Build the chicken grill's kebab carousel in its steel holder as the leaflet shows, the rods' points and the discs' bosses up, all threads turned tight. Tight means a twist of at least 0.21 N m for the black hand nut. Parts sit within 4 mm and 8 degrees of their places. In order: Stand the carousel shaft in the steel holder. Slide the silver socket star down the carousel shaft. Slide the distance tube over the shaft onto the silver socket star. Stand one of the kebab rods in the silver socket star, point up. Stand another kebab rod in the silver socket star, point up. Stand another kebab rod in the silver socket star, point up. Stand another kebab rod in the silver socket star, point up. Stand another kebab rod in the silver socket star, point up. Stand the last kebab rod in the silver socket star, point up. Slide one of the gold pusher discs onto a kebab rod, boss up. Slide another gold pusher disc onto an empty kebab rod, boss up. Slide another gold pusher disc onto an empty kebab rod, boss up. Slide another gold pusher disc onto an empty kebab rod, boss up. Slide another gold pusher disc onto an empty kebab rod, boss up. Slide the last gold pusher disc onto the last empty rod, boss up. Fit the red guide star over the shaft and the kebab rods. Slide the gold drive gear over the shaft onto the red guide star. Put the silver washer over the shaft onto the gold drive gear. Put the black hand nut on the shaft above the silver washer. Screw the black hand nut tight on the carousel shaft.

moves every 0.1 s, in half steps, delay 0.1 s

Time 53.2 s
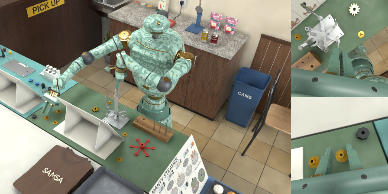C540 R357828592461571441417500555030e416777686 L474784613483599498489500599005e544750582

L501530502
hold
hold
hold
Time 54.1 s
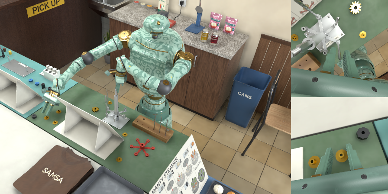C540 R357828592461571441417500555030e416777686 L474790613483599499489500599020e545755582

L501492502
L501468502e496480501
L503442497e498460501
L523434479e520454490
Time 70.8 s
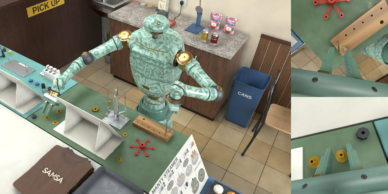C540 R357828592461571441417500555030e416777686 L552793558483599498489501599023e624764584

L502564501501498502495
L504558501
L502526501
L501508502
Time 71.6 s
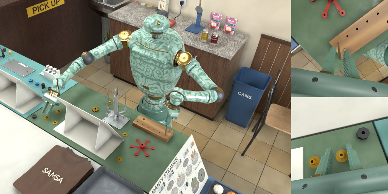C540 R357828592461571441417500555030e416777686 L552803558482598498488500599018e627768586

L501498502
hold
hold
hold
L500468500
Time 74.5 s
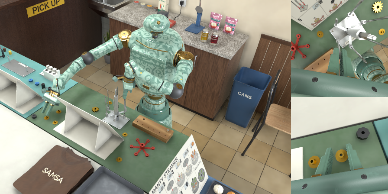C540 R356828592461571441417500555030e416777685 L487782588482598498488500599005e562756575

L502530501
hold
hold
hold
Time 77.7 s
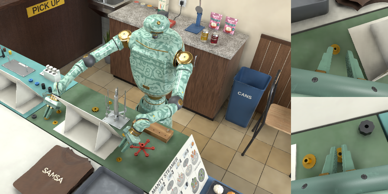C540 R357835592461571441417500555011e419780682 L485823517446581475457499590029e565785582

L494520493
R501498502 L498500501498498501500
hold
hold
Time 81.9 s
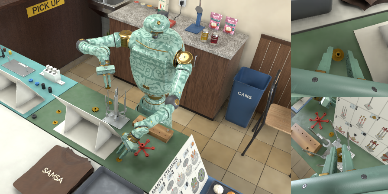C540 R461774603520571432404500471011e408757695 L482830514444578472455500589029e561785584

R501532502
R502530501
R501518502
hold
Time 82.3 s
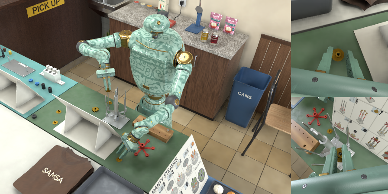C540 R461781603520573434404500471011e408759695 L482830514444578472455500589029e561785584

R501500502
hold
R501506502
R502536501
R502572499
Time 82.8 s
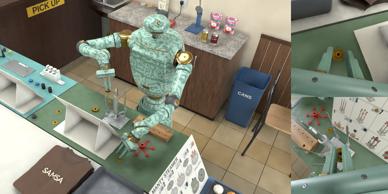C540 R461781603520573434404500471011e408760695 L482830514444578472455500589029e561785584

R502592499
R502594501
R503592503
R503588503e508542514
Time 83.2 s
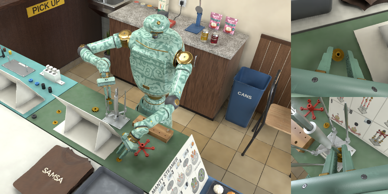C540 R461799602520573434404500471012e410770697 L482830514444578472455500589029e561785584

R501568504
R501544502
R501520502
hold
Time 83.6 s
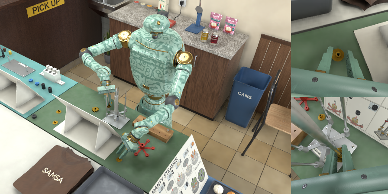C540 R461814602519573434404500472012e412778700 L482830514444578472455500589029e561786584

hold
hold
hold
hold
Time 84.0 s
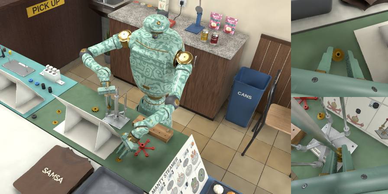C540 R461814602520573434404500472011e412778700 L482830514444578472455500589029e561786584

hold
hold
hold
R501498502499500498513 L496518499499500502500
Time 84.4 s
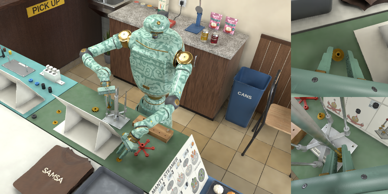C540 R461814602520573434404500472011e412778700 L482830514444578472455500589029e561786584

R499496504 L491534498499500502496
R495480518500500500500 L494532500
R484462532 L496516501
R457464538500502500500 L501508502
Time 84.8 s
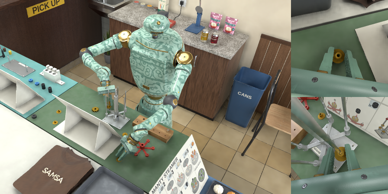C540 R461813604520573434404501472024e411777701 L481835514443578472456500590025e558786585

R429476534 L501502502500500500475
R410498519500502500500
R399514505500504500503 L500498500
R399526497500504500500
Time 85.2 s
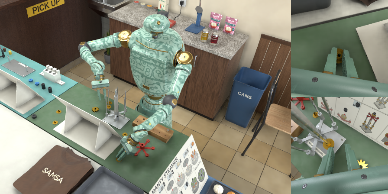C540 R450808610519572434404500473024e408771713 L481836514443578472455500590013e558786585

R401528496499504498500
R400528494498506499500
R400528492498506501500
R400530492499506502500
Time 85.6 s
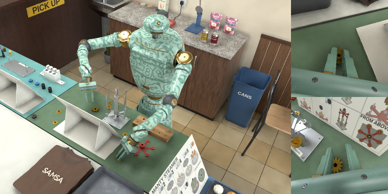C540 R429813610518572433403501475027e407771718 L481836514443578472455500589013e558786585

R400530492498508501500
R400528494498508501500
R400528494498508501500
R402526494500508500500
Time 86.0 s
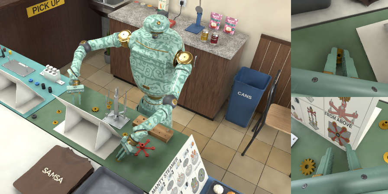C540 R404820608514571431402501481027e408773717 L481836514444578472455500589013e558786585

R398524495500508500500
R398520499499508502500
R404518501499508502500
R440510501
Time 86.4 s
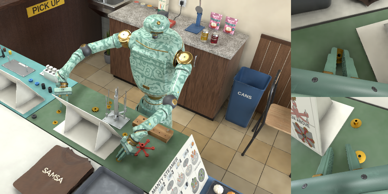C540 R383825608510571430401501486027e409776710 L481836514444578472455500589013e558786585

hold
hold
hold
L506460515500508500500
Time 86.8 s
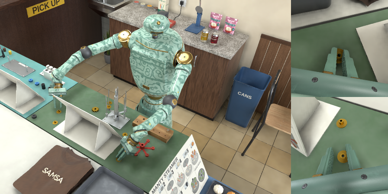C540 R375827608508571430401500488027e410777706 L481836514443578472455500590013e558786585

L514422531500518500500
L519402544500522500500
L515404552500524500500
L511408559500522500500
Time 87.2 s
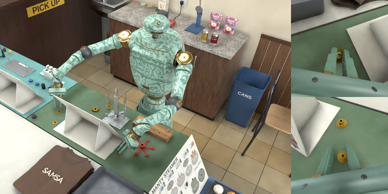C540 R375827608508571430401500488027e410777706 L483823519441577477464501593013e566788583

L511412564502522501500
L508414569502522501500
L507414571502520499500e529478485
L504420578502518499500
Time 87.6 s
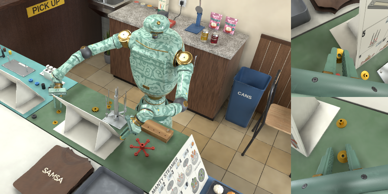C540 R375827608508571430401500488027e410777706 L486807530438577485477501597013e575787581

L501424581502518499500
L500430585502518499500
L498432590502516499500
L496438593502514499500
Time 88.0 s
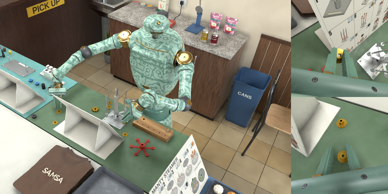C540 R375827608508571430401500488027e410777706 L487789549437577494491501600013e579782578

L496446597502514499500
L495454602500514500500
L495462602500512500500
L494478604502510499500
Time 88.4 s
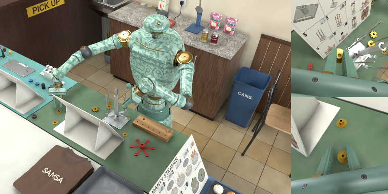C540 R375827608508571430401500488027e410777706 L486778569437577500500501600013e580777576

L495490602502510499500e485498500
L497498566
L500500527
hold
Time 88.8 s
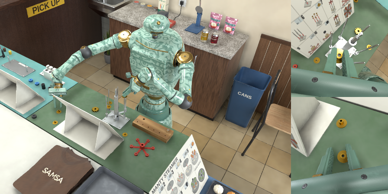C540 R375827608508571430401500488027e410777706 L486776588437578503506501600013e578776576

hold
L502510499
L502524499498500499500
L502532499
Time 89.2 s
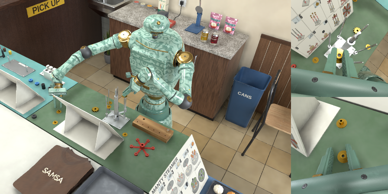C540 R375827608508571430401500488027e410777706 L486777588437578504506500600013e578776576

L502528501
L502518501
hold
hold
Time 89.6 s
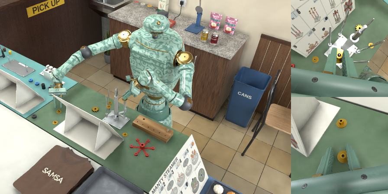C540 R375827608508571430401500488027e410777706 L486782588437578503506501600013e580780577

L500498500
L500504500
L500538500
L500574500501500498500
L502592499e516564533
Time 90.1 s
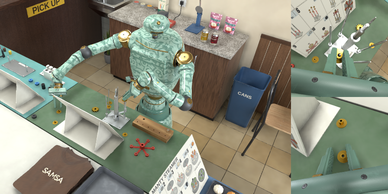C540 R375827608508571430401500488027e410777706 L486785588438578503506501600013e580782578

L502596501e518568539
L503594503e520562540
L502590501e518554539
L502568499
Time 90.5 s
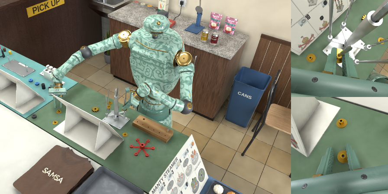C540 R375827608508571430401500488027e410777706 L486805588438579504506500600013e584796586

L500544500
L501520502
L501506502
hold
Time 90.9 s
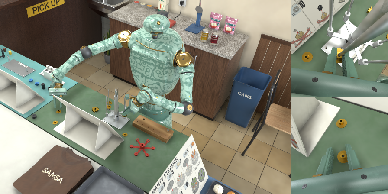C540 R375827608508571430401500488027e410777706 L486816588438578504506500600013e586801590

hold
hold
hold
R499526502 L502500501500500500511
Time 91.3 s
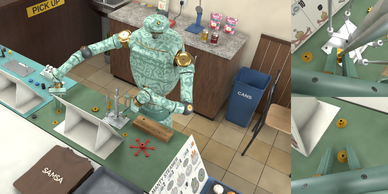C540 R375827608508571430401500488027e410777706 L486816588438578504506500600013e586802590

R497550503498502501497 L504496501
R497546503 L513482500
R498524501 L526466496500502500500
R501508502500500500500 L535466483501510504500
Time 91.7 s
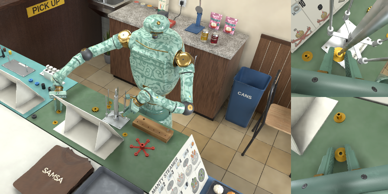C540 R374834608508570429401500489024e412781705 L487815588438578504506500600024e587801590

R502500499500500500476 L535478469502518506503
L516512456502526508500
L497542447503528510500
L485560444503528510500
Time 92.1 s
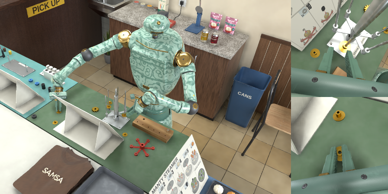C540 R374835608508570429401500489012e412782704 L493810583437577510515500599027e593798588

L484564446500524508500
L488568447500520508500e460518512
L493564450502516506503e459514510
L499542467501510504500
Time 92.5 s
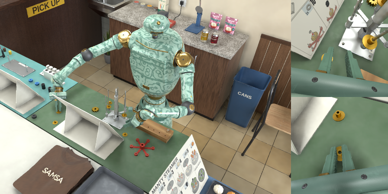C540 R374835608508570429401500489012e412781704 L489823571435573524534500594027e587801590

hold
L500500500
hold
hold
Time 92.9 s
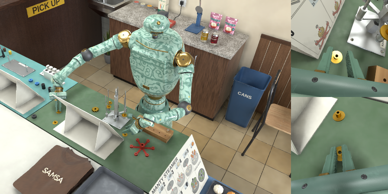C540 R374835608508570429401500489012e412781704 L489830565435571529540500592030e583802591

hold
R524460503500494500500e487476525
R550424506500490500500e476458547
R570412510500486500500
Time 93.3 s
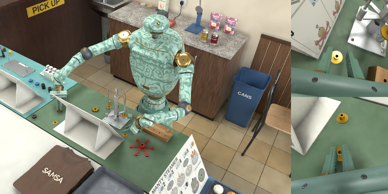C540 R377830608509570429401499487012e411780706 L489830565435571528540500592030e583802591

R584416508499484498500
R590422509501484498500
R592426508502484499500
R595426509500484500500
